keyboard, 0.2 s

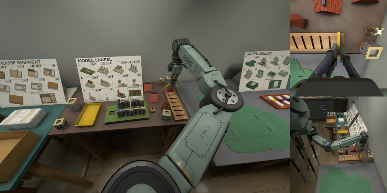R 193 399 575, 0 100 0, -9 0 100, 6. Base. Head -5 43. Camera 1346, 0 68 73, 100 0 0

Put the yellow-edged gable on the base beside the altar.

> r12 x6
